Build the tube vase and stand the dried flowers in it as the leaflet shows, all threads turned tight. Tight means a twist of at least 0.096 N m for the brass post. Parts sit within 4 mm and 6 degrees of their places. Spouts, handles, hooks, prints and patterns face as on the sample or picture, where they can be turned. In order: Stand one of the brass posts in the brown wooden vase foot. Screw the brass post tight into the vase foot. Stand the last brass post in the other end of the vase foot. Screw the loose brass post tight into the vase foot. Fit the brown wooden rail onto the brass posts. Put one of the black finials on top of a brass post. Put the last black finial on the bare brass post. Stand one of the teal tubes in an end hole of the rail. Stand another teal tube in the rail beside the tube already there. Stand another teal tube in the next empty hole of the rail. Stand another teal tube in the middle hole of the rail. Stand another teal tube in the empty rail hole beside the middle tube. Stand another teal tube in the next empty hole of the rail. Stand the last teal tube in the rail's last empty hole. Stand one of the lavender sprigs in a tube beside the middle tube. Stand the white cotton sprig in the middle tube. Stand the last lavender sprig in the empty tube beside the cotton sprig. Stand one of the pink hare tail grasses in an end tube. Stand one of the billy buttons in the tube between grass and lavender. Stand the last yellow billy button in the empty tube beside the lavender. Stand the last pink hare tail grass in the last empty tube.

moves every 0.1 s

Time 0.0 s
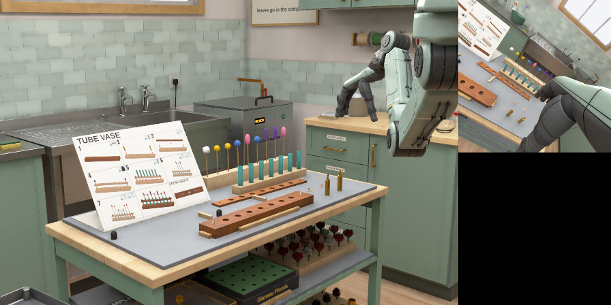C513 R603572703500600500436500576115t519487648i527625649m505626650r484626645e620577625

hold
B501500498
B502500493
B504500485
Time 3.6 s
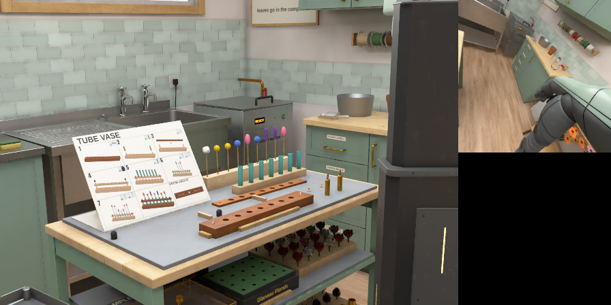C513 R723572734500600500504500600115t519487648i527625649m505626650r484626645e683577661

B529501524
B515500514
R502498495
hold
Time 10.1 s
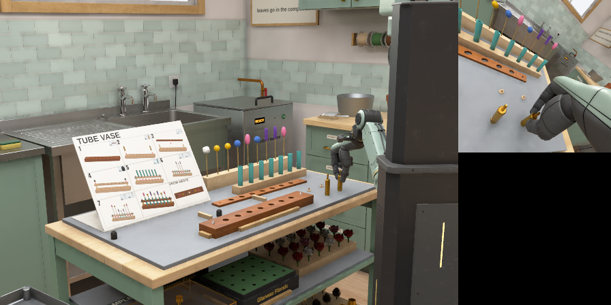C513 R597632731498600506467494594003t520539648i522569650m508553586r487549577e618620628

Rm500500496r500500496
Rm500500496
R500493499m500500496r500500497
R500481499m500500496r500501497
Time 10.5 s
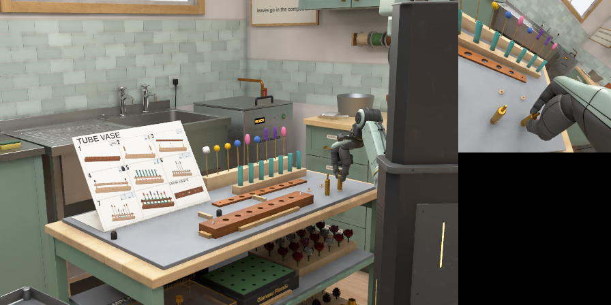C513 R597631731498600506467494594003t519539648i522569650m508553582r487549573e618620628

R497467497500499500500
R493458494500497500500m500500496r500501497
R484460487500494500500
R474469478500492500500m500500497r500501497
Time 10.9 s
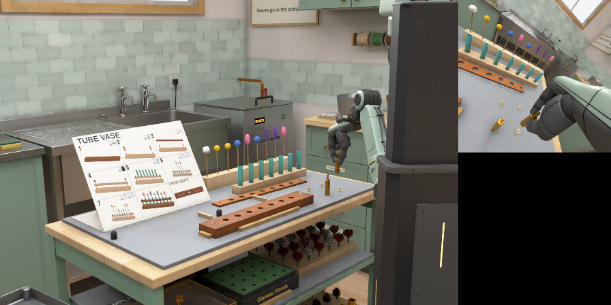C513 R594615728498600506463493593003t519539648i522569650m508553578r487550570e617619637

R467480471499490500500
R463489468499488500500
R461495467499487500500m500501499r500501499
R461498467499487501500
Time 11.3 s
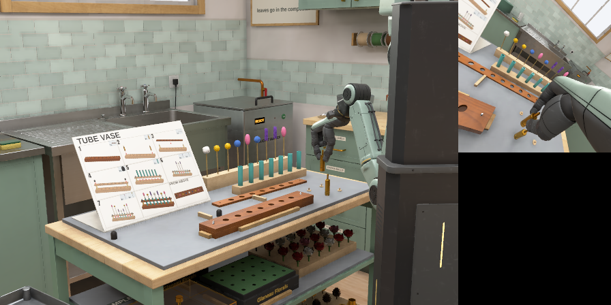C513 R576609713498600506446494584003t519539648i522569650m508554576r487551568e613619635

R462500467500487501500
R463502467500487501500
R468509472499489501500
R476520480499492500500
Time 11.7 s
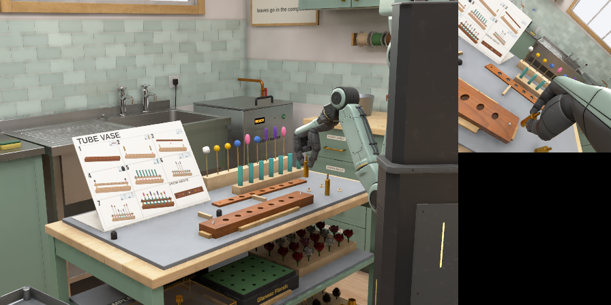C513 R561612701497600505433494574003t519539648i522569650m508554576r487551567e612620629

R486525488
R494524494500498501500
R498516498
R500507499
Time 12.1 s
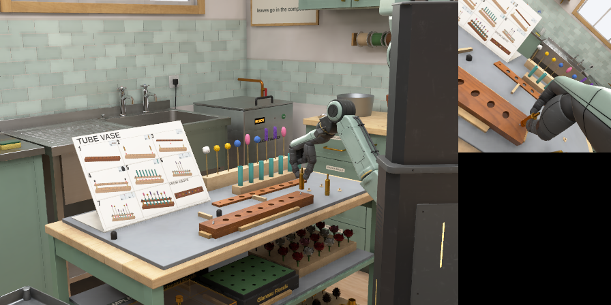C513 R558620698497600505430494572003t519539648i522569650m508554576r487551567e615621620

hold
hold
hold
R500500501499500500500
R499502503497500500500
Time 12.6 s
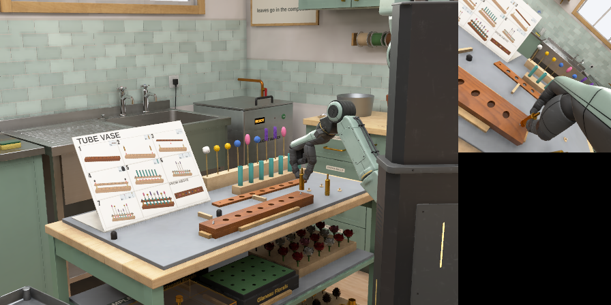C513 R558621699496600505430494572003t519539648i522569650m508554576r487551567e615621620

R498504504496500500500
R498504503497500500500
R499504501
R500504500
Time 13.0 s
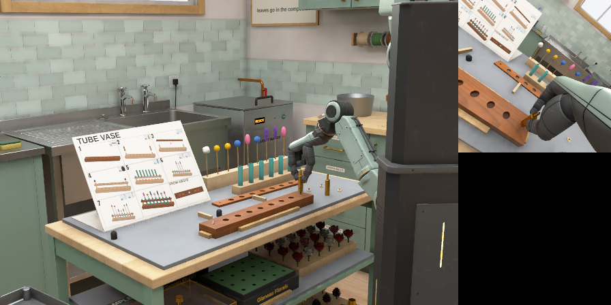C513 R557623700496600500430497572003t519539648i522569650m508554576r487551567e614621622

R500505500
R500505500
R500503500
hold
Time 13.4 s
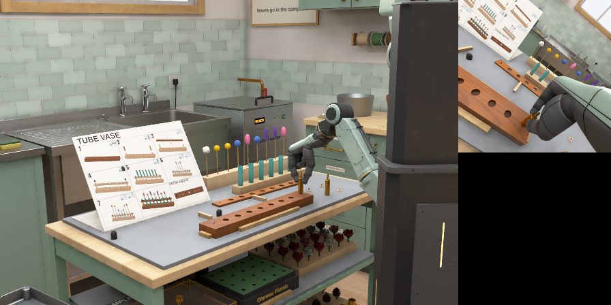C513 R557624699496600500430497572004t519539648i522569650m508554576r487551567e615621621

hold
Rt501507498i501494498m500500501r500500501
Rt500496500i501504500m500500503r500499502
Rt498496500i502505500r500499503
Rt494498500i506503500m500500503r500499503
Rt489502500i510498500m500500503r500500503
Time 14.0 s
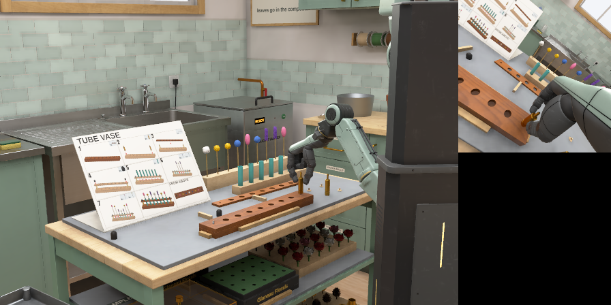C513 R557625700496600500430497572009t515535648i526573650m508554579r487550571e615621621

Rt487506500i511493500
Rt491508500i507492500m500500502r500500502
Rt500509500i501491499
Rt508511499i495489497m500500502
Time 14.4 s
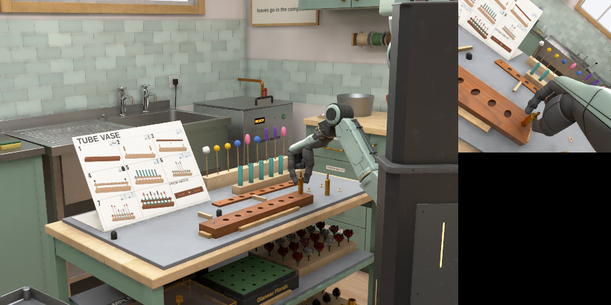C513 R557624700496600500430497572000t506544648i534563650m508554582r487550573e615621621

Rt511512498i493487496r500500501
Rt512507499i495492497
hold
Rt512508498i496492496
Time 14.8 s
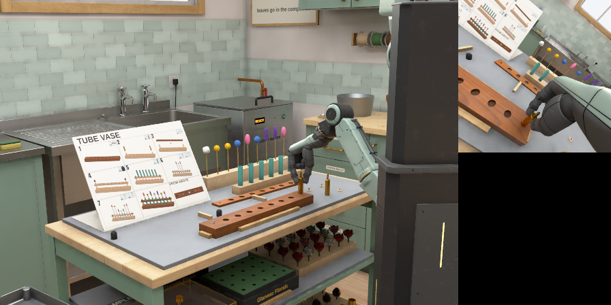C513 R557624700496600500430497572000t508543648i531563650m508554583r487550574e615621621

Rt513509498
Rt513510497i495491496
Rt513511496i496490495m500500501r500500501
Rt513512496i496489495
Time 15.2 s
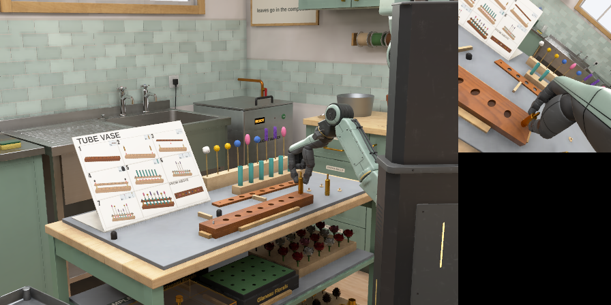C513 R557624700496600500430497572001t512540649i526567650m508554583r487550574e615621621

Rt512514495
hold
Rt503499499i498502500
Rt502496500i498505500
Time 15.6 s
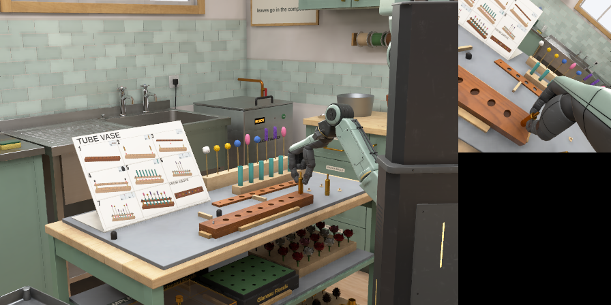C513 R557625700496600500430497572006t519537648i522569650m508554584r487550575e615621621

Ri499505500
Rt497498500i503503500
Rt490501500i509499500
Rt486505500i513495500
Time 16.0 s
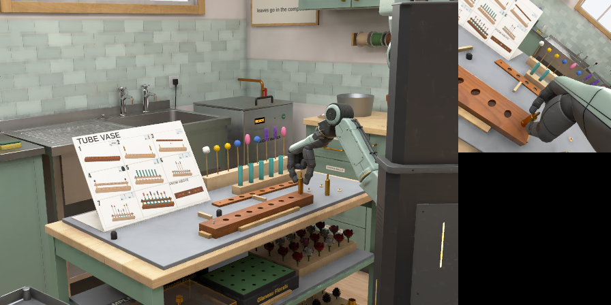C513 R557624700496600500430497572009t513535648i527572650m508554584r487550575e615621621

Rt488508500i511493500
Rt496509499i504492499
Rt505511499i497489498
Rt510512498i493487496
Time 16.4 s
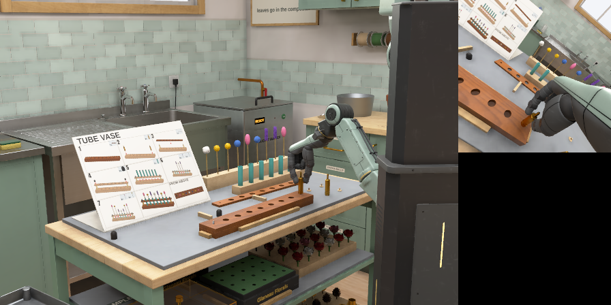C513 R557624700496600500430497572000t506544648i534563650m508554584r487550575e615621621

Rt513508499i495491497
Ri496492497
hold
Rt512509498i496492496
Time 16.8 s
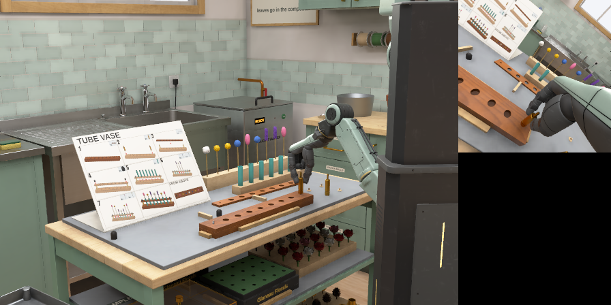C513 R557624700496600500430497572000t510543649i531564650m508554584r487550575e615621621

Rt512509497i495491495
Rt513510496i495490495
Ri495489495
Rt512513496
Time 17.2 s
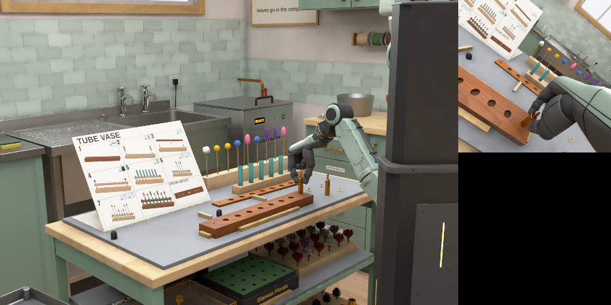C513 R557625700496600500430497572002t513539648i526567650m508554584r487550575e615621621

Rt511514496
Rt506500500i498501500
R500500499t503498500i498504500
Rt502496500i499505500
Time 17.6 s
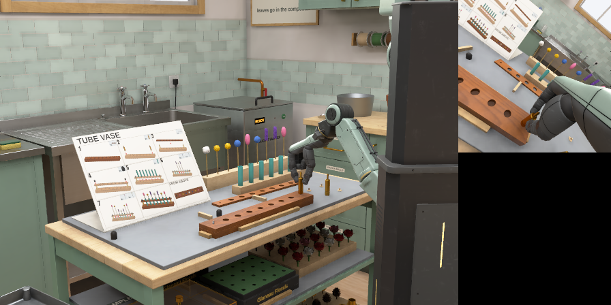C513 R557625700496600500430497572007t519536649i521571650m508554584r487550575e615621621

Rt499497499i501503499
Rt493499499i507501499
Rt487504500i511497500
Rt486508500i512493500
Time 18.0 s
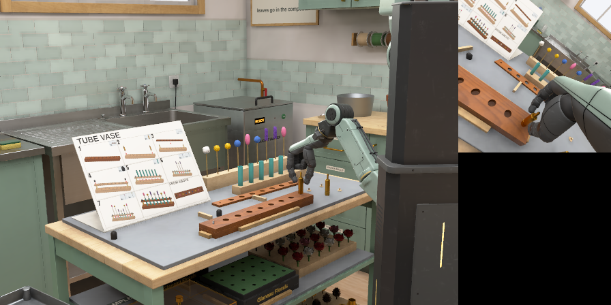C513 R557625699496600500430497572007t510536648i530571650m508554584r487550575e615621621

Rt492509500i507492500
Rt501510499i500491498
Rt509511499i494488497
Rt512512498i494487496
